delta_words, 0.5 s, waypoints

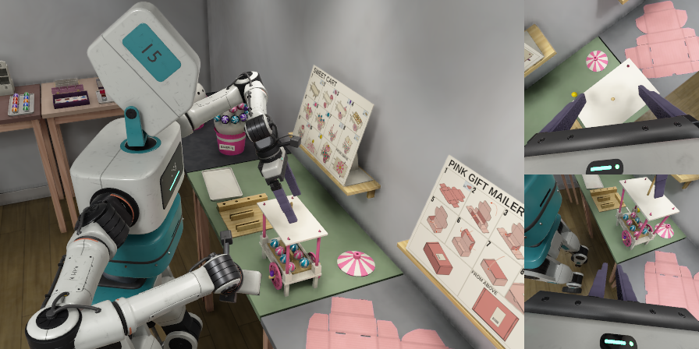R -49 842 859, 9 76 64, 99 0 -14, 20. L 99 795 1143, 40 91 -6, -14 0 -99, 125. Base. Camera 1054, 0 52 85, 100 -1 0

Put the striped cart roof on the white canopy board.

R right 0 L right 62 up 2 away 11 ccw 3 tipleft 3 close 40 B500500500
